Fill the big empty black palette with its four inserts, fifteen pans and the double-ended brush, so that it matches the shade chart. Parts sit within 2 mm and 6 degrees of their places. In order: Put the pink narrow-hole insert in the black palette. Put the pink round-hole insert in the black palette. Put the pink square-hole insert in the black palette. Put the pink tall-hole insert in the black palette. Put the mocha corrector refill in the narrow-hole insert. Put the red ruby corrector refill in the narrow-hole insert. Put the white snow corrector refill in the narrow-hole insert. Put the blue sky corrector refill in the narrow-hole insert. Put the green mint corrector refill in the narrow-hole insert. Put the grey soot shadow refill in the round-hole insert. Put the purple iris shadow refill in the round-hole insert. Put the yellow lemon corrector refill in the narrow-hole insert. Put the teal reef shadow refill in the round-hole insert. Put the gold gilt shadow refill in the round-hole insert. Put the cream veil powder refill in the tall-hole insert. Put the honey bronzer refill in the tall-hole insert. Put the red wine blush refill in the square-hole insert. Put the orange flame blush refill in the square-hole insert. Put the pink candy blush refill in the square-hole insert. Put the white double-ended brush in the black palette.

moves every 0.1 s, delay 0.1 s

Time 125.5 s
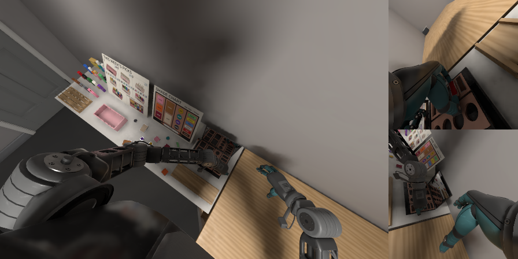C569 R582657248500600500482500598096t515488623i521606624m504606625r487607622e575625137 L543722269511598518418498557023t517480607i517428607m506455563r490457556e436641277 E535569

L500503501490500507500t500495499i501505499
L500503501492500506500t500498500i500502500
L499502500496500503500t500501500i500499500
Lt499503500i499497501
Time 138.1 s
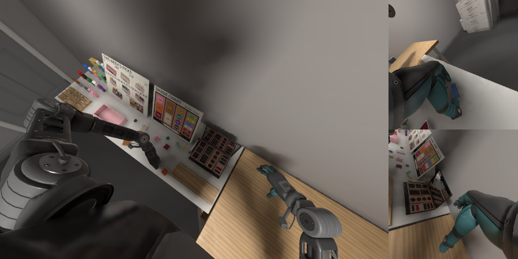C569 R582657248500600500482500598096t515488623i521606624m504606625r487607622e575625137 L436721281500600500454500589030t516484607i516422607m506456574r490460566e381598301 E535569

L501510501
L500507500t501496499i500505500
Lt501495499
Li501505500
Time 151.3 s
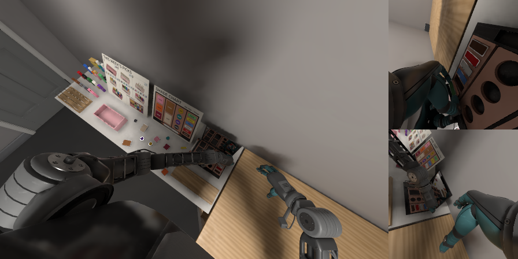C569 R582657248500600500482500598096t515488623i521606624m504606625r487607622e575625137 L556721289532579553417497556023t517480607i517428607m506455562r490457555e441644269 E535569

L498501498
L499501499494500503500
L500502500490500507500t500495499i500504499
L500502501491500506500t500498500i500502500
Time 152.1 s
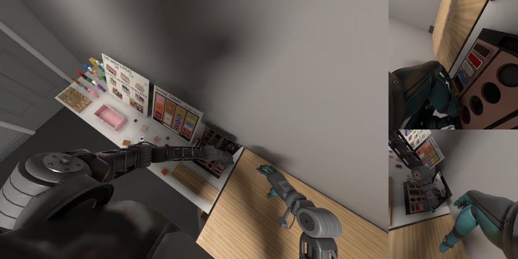C569 R582657248500600500482500598096t515488623i521606624m504606625r487607622e575625137 L555721288529586543417500556027t515482606i516425607m506455562r490457555e442641276 E535569

L499500500
L499496500t502501500
L500492500i500498500
L500492500m500501503r500501503
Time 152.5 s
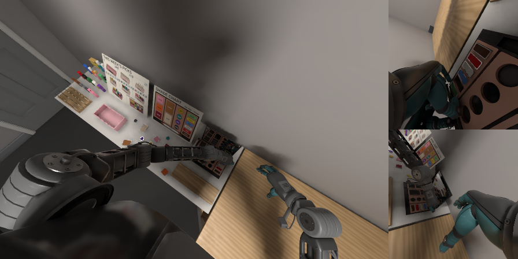C569 R582657248500600500482500598096t515488623i521606624m504606625r487607622e575625137 L555719288529586543417500556030t516484607i516423607m506455562r490457555e441641276 E535569

L500496500m500502507r500502506
Lm500501509r501503507
Li500500501m500501507r500502506
Lt500499500m500499505r500501505
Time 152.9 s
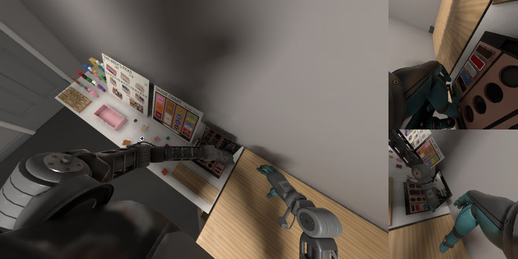C569 R582657248500600500482500598096t515488623i521606624m504606625r487607622e575625137 L555719288529586543417499556029t516484607i516423607m506457572r490460563e441641276 E535569

L493499501499499500500t500495500i500505501m500499503
L480497503498497500500i500505500
L462496507497494501500t500495500i500505500m500500501
L447495512495491501500i500503500
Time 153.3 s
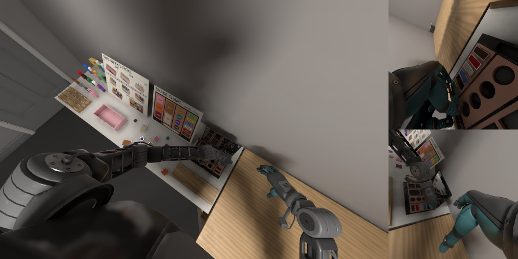C569 R582657248500600500482500598096t515488623i521606624m504606625r487607622e575625137 L545718290526587542414501551022t516478607i517428608m506456574r490460566e433642276 E535569

L439495516494489500500t500502500i500501500
L436496519494489500500t500500499i500503499m500500499r500499499e442491496
L437497520494489500500t500499500i500501500m499500500r500500501
L438498521494489501500t500499499i500502499r500499500
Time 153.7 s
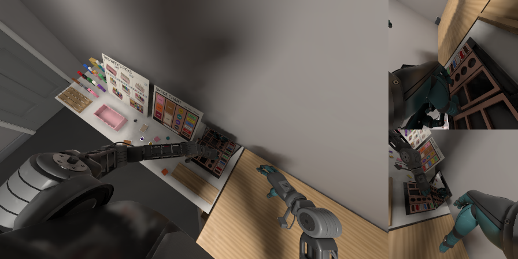C569 R582657248500600500482500598096t515488623i521606624m504606625r487607622e575625137 L520716297520591538407504538020t516478606i517430608m506456574r490460566e411639275 E535569

L438498523494489501500t501499500i500499500m500500501r500500501
L438499523494489500500
L438499523494489500500
L438500524494489501500
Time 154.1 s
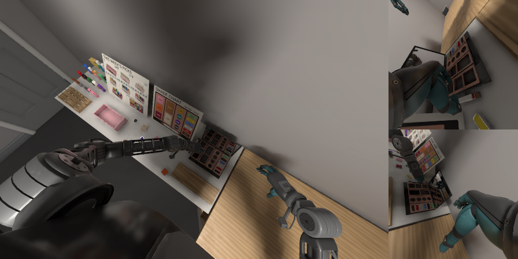C569 R582657248500600500482500598096t515488623i521606624m504606625r487607622e575625137 L495715306514594532403506523019t517477606i517429607m506456575r490460566e392629277 E535569

L439500525494489501500
L439500526494489500500
L439501525494489500500
L439501526494489501500
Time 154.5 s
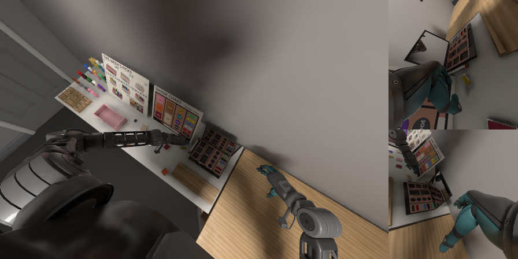C569 R582657248500600500482500598096t515488623i521606624m504606625r487607622e575625137 L473715314510596527401507509019t517477606i517429607m506456575r490460566e379614284 E535569

L444502524495490501500
L451501523496491500500
L455502521496492500500
L452501523495492501500
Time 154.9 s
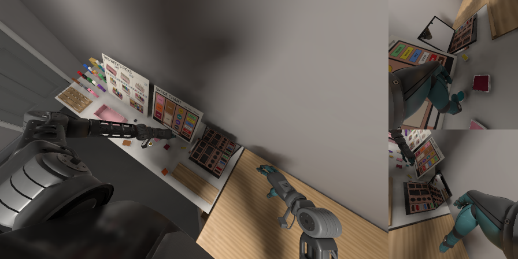C569 R582657248500600500483500598096t515488623i521606624m504606625r487607622e575625137 L450716325506598521400507494019t517477606i517429607m506456575r490460566e377598296 E535569

L446502525494491501500
L441503526494490501500
L440504527494489501500
L440504529493489501500
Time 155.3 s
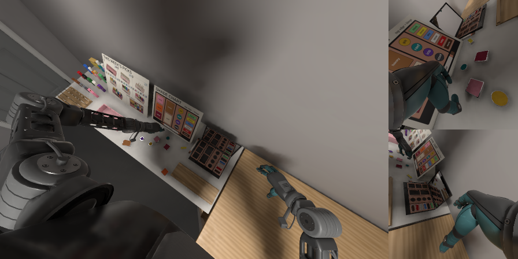C569 R582657248500600500482500598096t515488623i521606624m504606625r487607622e575625137 L430717334503599515402505482020t517477606i517429607m506456575r490460566e377589301 E535569

L441505531493489500500
L442505532494489500500
L443506532494489501500
L447506532495489501500
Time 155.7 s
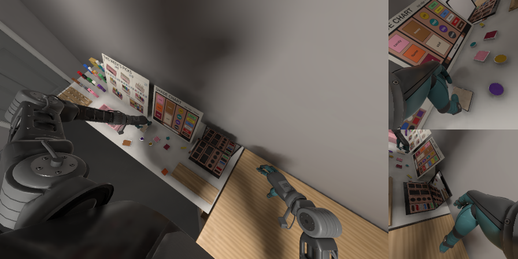C569 R582657248500600500482500598096t515488623i521606624m504606625r487607622e575625137 L406718346501600506406503467020t517477606i517429607m506456575r490460566e379590303 E535569

L455507530495490501500
L467506524496493501500
L478505518498495500500
L487503511499497500500
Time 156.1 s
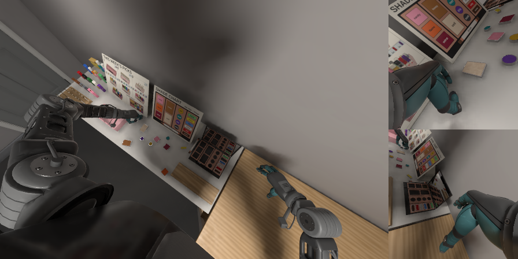C569 R582657248500600500483500598096t515488623i521606624m504606625r487607622e575625137 L391721356501600500410501457020t517477606i517429607m506456575r490460566e384598304 E535569

hold
hold
hold
hold
L500503499
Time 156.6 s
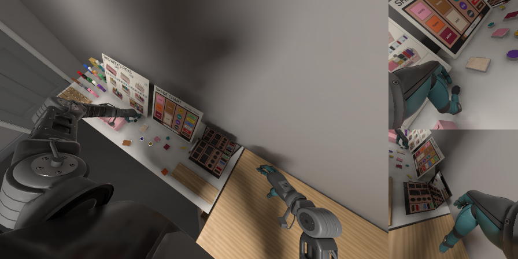C569 R582657248500600500482500598096t515488623i521606624m504606625r487607622e575625137 L390721357500600500410500456020t517477606i517429607m506456575r490460566e385599304 E535569

L499507497
L499508497
L500506498t500495500i500505500
hold
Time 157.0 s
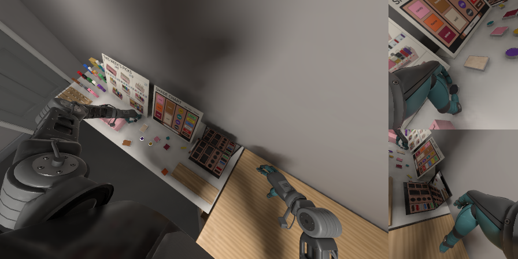C569 R582657248500600500483500598096t515488623i521606624m504606625r487607622e575625137 L390723356500600500410500456019t517477606i517429607m506456575r490460566e386602303 E535569

L500501500
Lt500498500i500505500
Lt499502500i500501500
Lt500500499i501503499m500500498r500500498
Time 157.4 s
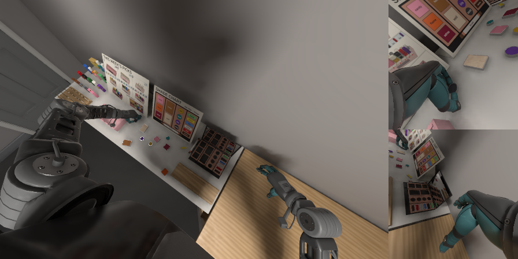C569 R582657248500600500482500598096t515488623i521606624m504606625r487607622e575625137 L390724356500600500410500456013t517474607i517434608m506456575r490460566e387602303 E535569

Lt500498498m500500497r500500497
L500495500t501495498i501505498m500500497
L502489499m500500497r500500497
L512487494501503500500m500500497r500500497
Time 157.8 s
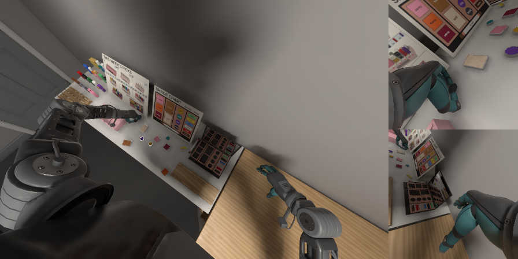C569 R582657248500600500482500598096t515488623i521606624m504606625r487607622e575625137 L390722356500600500410500456012t517473606i518435607m506456571r490460563e385600303 E535569

L525490485501506500500t500496499i500505498m500500497
L542493475501509500500m500500497r500500497
L551493469502511500500i501506498m500500497
L557493466502512500500m500500497r500499497
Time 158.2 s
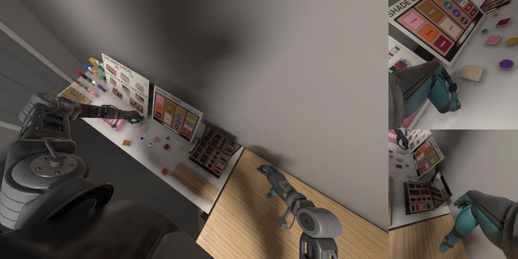C569 R582657248500600500482500598096t515488623i521606624m504606625r487607622e575625137 L405718348500600502406500466011t518472606i518435607m506456567r490460559e379590303 E535569

L558494465502513500500t500496498m500500497
L559495466502513500500m500500497r500499498
L558497465502513500500m500499498r500499498
L558497465501512499500m500499498
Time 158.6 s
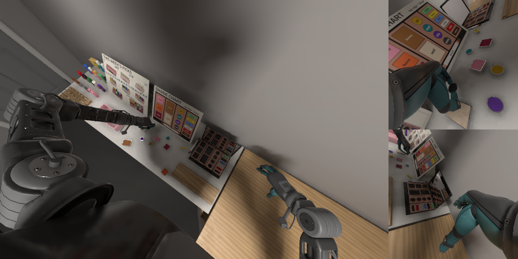C569 R582657248500600500483500598096t515488623i521606624m504606625r487607622e575625137 L428716334500600506401501483011t518472606i518435608m506456564r490458557e378588303 E535569

L558498465501512499500t500495498i501507497r500499499
L558498466502513500500
L558498465502513500500
L558498465502513500500
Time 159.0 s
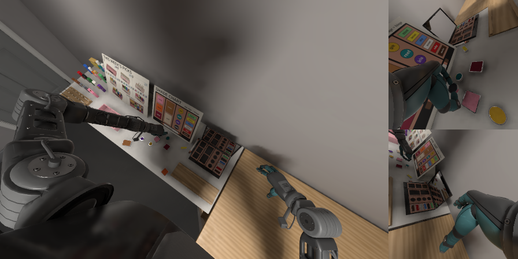C569 R582657248500600500482500598096t515488623i521606624m504606625r487607622e575625137 L448716322501600508400501499012t518472606i517435608m506455563r490457556e382591305 E535569

L557499465502512500500
L558499466502513500500
L557500465502513500500
L558500466502513500500
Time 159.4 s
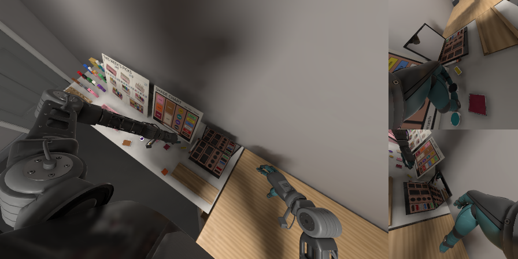C569 R582657248500600500483500598096t515488623i521606624m504606625r487607622e575625137 L474715307503599511402501518012t518472606i517435608m506455562r490457556e393598311 E535569

L557501465502512500500e538522509
L558501466502512500500e542522508
L557502465502512500500e548520508
L557502466502513500500
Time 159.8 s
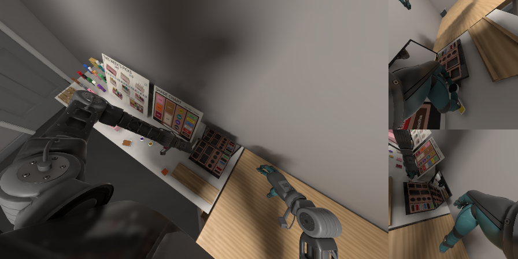C569 R582657248500600500483500598096t515488623i521606624m504606625r487607622e575625137 L494716295504599513405500533012t518472606i517435608m506455562r490457556e410606314 E535569

L557503467502512500500
L553504469502511500500
L547504471502510500500
L537504477502509500500
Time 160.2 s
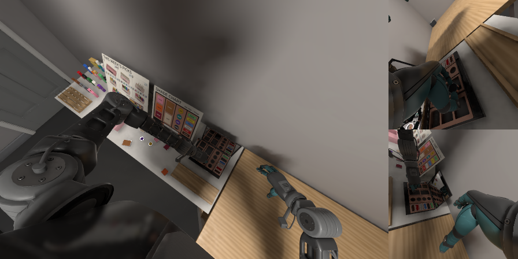C569 R582657248500600500482500598096t515488623i521606624m504606625r487607622e575625137 L516717282506599515412499547012t518472606i517435608m506455562r490457556e433611315 E535569

L530504482501507500500
L520504488501505500500
L514502492
L506502496500501500500
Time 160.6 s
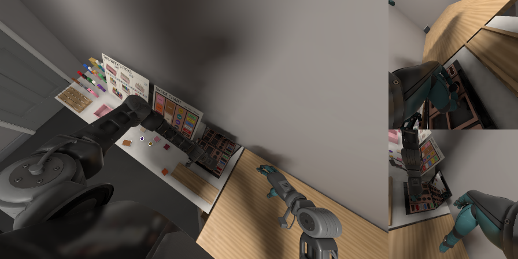C569 R582657248500600500483500598096t515488623i521606624m504606625r487607622e575625137 L528719275508598516417498555012t518472606i517435608m506455562r490457556e445612314 E535569

hold
hold
hold
L500502500
L501504500499500500500
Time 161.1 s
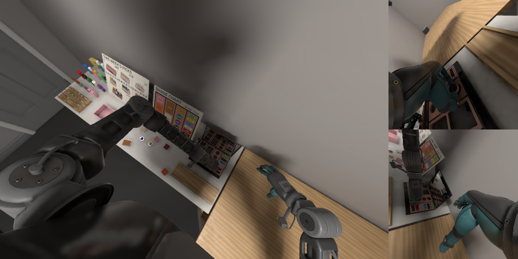C569 R582657248500600500482500598096t515488623i521606624m504606625r487607622e575625137 L529719275508598516417498556012t518472606i517435608m506455562r490457556e445612313 E535569

L501506500
L501505500
L498504498
L498502497499501500500
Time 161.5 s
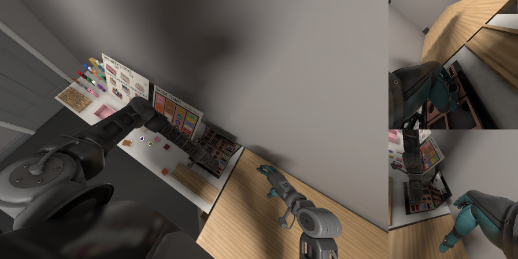C569 R582657248500600500482500598096t515488623i521606624m504606625r487607622e575625137 L529721274508599515417498556012t518472606i518435608m506455562r490457556e446613313 E535569

L498502498495501503500
L500503500493500505500t500497498i501505498
L500503501494499505500t500499500i500502500
Lt500501500i500499500
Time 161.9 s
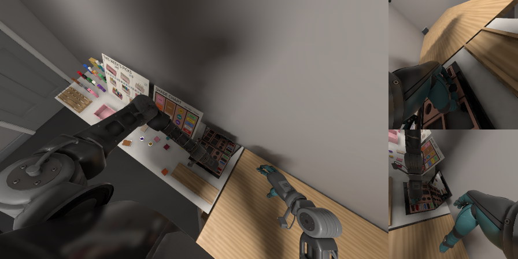C569 R582657248500600500482500598096t515488623i521606624m504606625r487607622e575625137 L529722274504600507417499556012t518472606i518435607m506455562r490457556e453608314 E535569

Lt500503500i500497501
Lt500504500i500496501
hold
Li499497501
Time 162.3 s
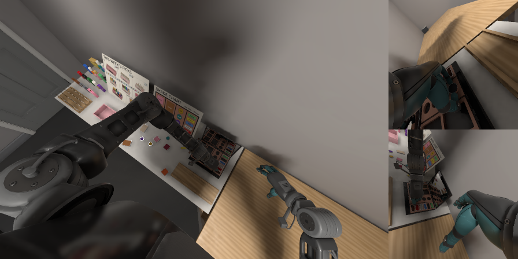C569 R582657248500600500483500598096t515488623i521606624m504606625r487607622e575625137 L528722274503600507417499556016t518475606i518434606m506455562r490457556e454608314 E535569

L500501500i499497501
Li499496501
L500496500i499496502
L500492500
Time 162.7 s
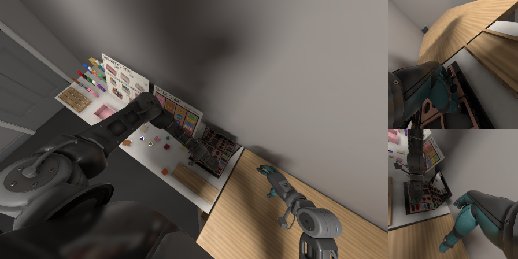C569 R582657248500600500483500598096t515488623i521606624m504606625r487607622e575625137 L528722274503600507417499556017t517476606i517432606m506455562r490457556e454607315 E535569

L500492500m500500501r500500501
L500496500i500501500m500501505r500501505
Lm500501506r500503506
Lm500500506r500502507
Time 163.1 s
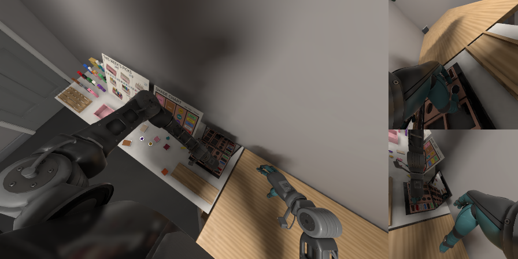C569 R582657248500600500482500598096t515488623i521606624m504606625r487607622e575625137 L528719274503600507417498556018t517476607i517430608m506456567r490459560e453606316 E535569

Lm500500506r500501505
L493499503500499500500t499501500i500499500m500500505r500500504
L481496508500497500500m500501504
L463494514499494500500m500500502
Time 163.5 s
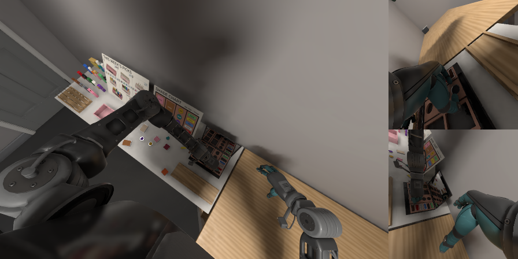C569 R582657248500600500483500598096t515488623i521606624m504606625r487607622e575625137 L527719274503600507416498555019t517477607i517430608m506456573r490460565e449606317 E535569

L448493520499492500500
L439495524499490500500
L437496525499489500500
L437497524499489500500
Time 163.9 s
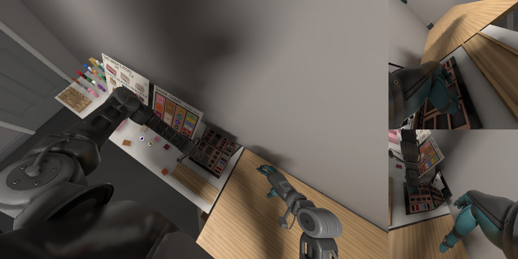C569 R582657248500600500482500598096t515488623i521606624m504606625r487607622e575625137 L503716284502600506410499543020t517477607i517429608m506456574r490460566e422605318 E535569

L437498525499490500500
L436500525498490500500
L437500525498490500500
L437501524499489500500
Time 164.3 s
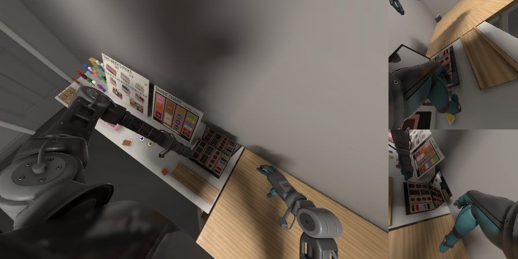C569 R582657248500600500482500598096t515488623i521606624m504606625r487607622e575625137 L477716293501600504405500530020t517477607i517429608m506456574r490460566e399598314 E535569

L437501525499489500500
L436503524499489500500
L437502526499490500500
L436504524499490500500
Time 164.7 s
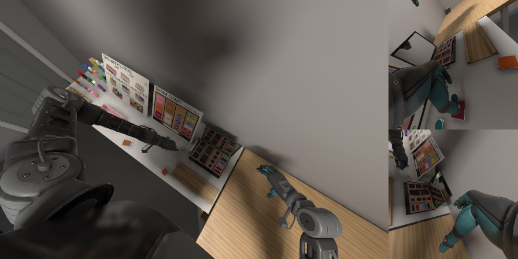C569 R582657248500600500482500598096t515488623i521606624m504606625r487607622e575625137 L452716303501600503401500515020t517477607i517429608m506456574r490460566e384591307 E535569

L437504525499489500500
L437505525499489500500
L437506525499489500500
L441507524499490500500
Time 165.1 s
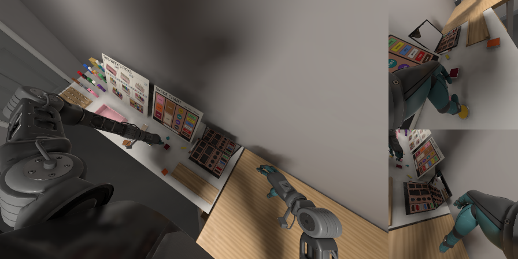C569 R582657248500600500483500598096t515488623i521606624m504606625r487607622e575625137 L427718313501600502400501501020t517477607i517429608m506456574r490460566e377586303 E535569

L448508520499492500500
L460507516499494501500
L472506511499495501500
L484505507
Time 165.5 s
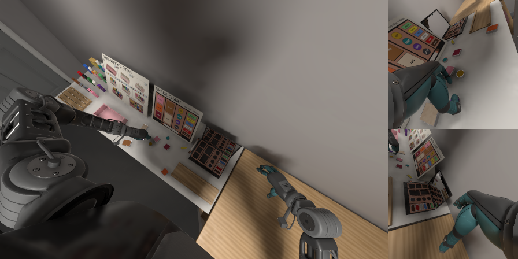C569 R582657248500600500482500598096t515488623i521606624m504606625r487607622e575625137 L410720319500600500400500492020t517477607i517429608m506456574r490460566e376586302 E535569

hold
hold
hold
hold
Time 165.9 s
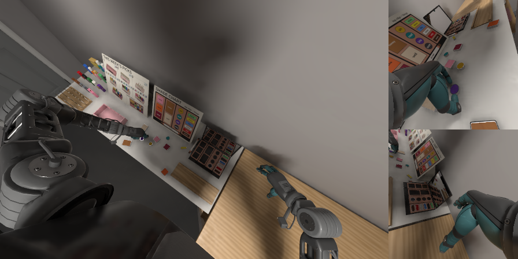C569 R582657248500600500482500598096t515488623i521606624m504606625r487607622e575625137 L408721321500600500400500490020t517477607i517429608m506456574r490460566e376587302 E535569

L501503500
L501506501
L501507500500499500500
L501505500t501495500i501506500
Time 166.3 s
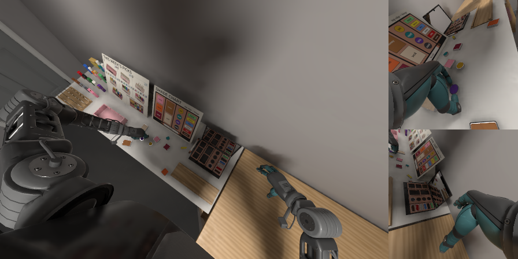C569 R582657248500600500483500598096t515488623i521606624m504606625r487607622e575625137 L408723321500600500401500490020t517477607i517429608m506456574r490460566e377589302 E535569

L500503500
Li501506500
Lt500498500i500505500
Lt500501499i500502499
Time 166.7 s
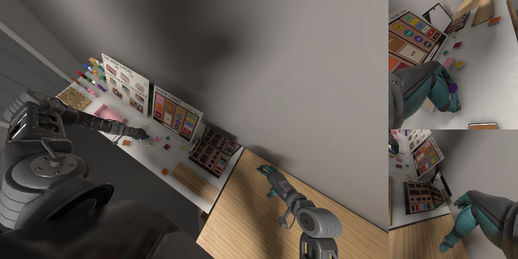C569 R582657248500600500482500598096t515488623i521606624m504606625r487607622e575625137 L408724321500600500401500489013t517473607i518435608m506456574r490460566e378589302 E535569

Lt500498498i501504498m500500498r500500498
L499500500t500495498i501505497m500500497r500500497
L500494500t500495498m500500497
L503489499500501500500t500494499i501507498m500500497r500500497
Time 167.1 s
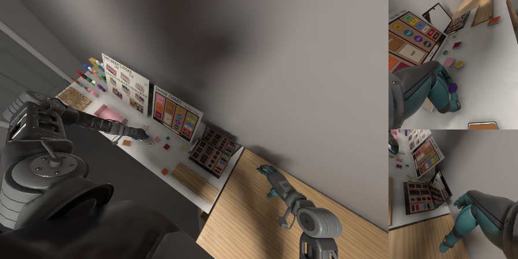C569 R582657248500600500483500598096t515488623i521606624m504606625r487607622e575625137 L408723321500600500401500489012t517473606i518436607m506456571r490460563e377589302 E535569

L513488496501502500500t500494498m500500497r500500497
L527490492501505500500m500500497
L545491486502507499500i501507497m500500497r500499497
L556491483502509499500
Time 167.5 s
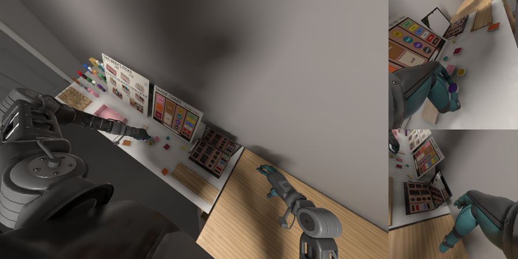C569 R582657248500600500483500598096t515488623i521606624m504606625r487607622e575625137 L421718317500600502400500496011t517472607i518436608m506456567r490459559e376585302 E535569

L562493479502510499500m500500497r500499497
L563494479502510499500
L563495480503510499500m500500497r500499498
L564495480503510499500
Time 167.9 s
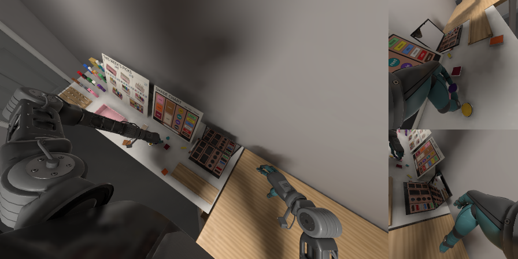C569 R582657248500600500482500598096t515488623i521606624m504606625r487607622e575625137 L446716309502600505401501510011t517472607i518436608m506456564r490458557e379589304 E535569

L563496479502510500500
L563497480502510500500m500499499r500499499
L563498480503510499500
L562499479503510499500
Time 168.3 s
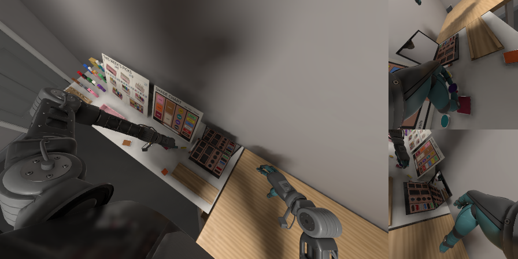C569 R582657248500600500483500598096t515488623i521606624m504606625r487607622e575625137 L468715302503600508403501522012t517472607i518435608m506455563r490457556e390596309 E535569

L562499479502510499500e539521513
L563499481502510499500
L563500480502510500500
L562501480503510500500
